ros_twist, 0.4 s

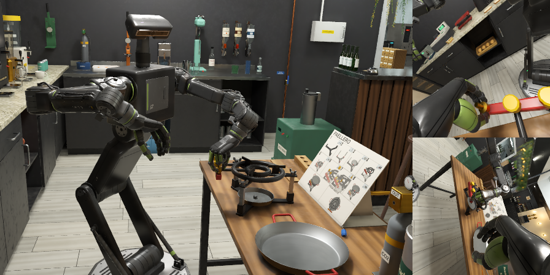R 403 -428 313, 42 2 -91, 15 98 9, 27, tips 15 26 125, 21 68 126, 4 68 125, -13 69 122, -27 70 109. L 454 -81 169, 0 0 -100, 61 79 0, 16, tips 16 -29 124, 23 -61 126, 6 -59 125, -10 -42 56, -22 -42 51. Base. Camera 1131 -1420 734, -46 84 -28, 87 49 5

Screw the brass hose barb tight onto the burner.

right_twist: {linear: {x: 0.001, y: -0.001, z: -0.001}, angular: {x: 0.00, y: 0.00, z: 0.00}}
right_gripper: {position: 0.027}
right_thumb: {thumb_x: 0.000, thumb_y: 0.000, thumb_z: 0.000}
right_index: {index_x: 0.000, index_y: 0.000, index_z: 0.000}
right_middle: {middle_x: 0.000, middle_y: 0.000, middle_z: 0.000}
right_ring: {ring_x: 0.000, ring_y: 0.000, ring_z: 0.000}
right_little: {little_x: 0.000, little_y: 0.000, little_z: 0.000}
left_twist: {linear: {x: -0.003, y: 0.000, z: -0.001}, angular: {x: -0.03, y: 0.01, z: -0.84}}
left_gripper: {position: 0.023}
left_thumb: {thumb_x: 0.003, thumb_y: 0.045, thumb_z: 0.010}
left_index: {index_x: 0.006, index_y: -0.041, index_z: 0.012}
left_middle: {middle_x: 0.000, middle_y: -0.032, middle_z: 0.010}
left_ring: {ring_x: 0.001, ring_y: 0.003, ring_z: 0.000}
left_little: {little_x: 0.000, little_y: 0.000, little_z: 0.000}
cmd_vel: {linear: {x: 0.000, y: 0.000}, angular: {z: 0.000}}
